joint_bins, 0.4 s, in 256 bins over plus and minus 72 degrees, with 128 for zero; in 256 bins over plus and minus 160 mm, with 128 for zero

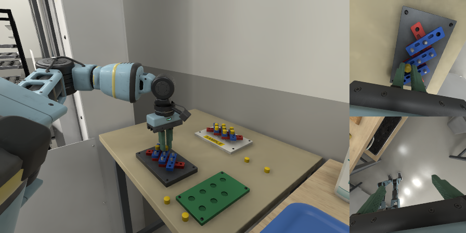R joints 11 126 38 100 -52 99 -150, 414 -381 295, 0 0 -100, 0 -100 0, 110. L joints 88 112 -67 114 98 -83 -51, 286 583 53, 0 0 -100, -81 -58 0, 15. Torso joints 406. Base. Camera 317 -4 388, 0 93 -36, 100 -1 -2

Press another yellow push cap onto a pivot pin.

128 127 128 128 128 128 128 255 128 129 130 128 129 126 128 70 128 128 128 128
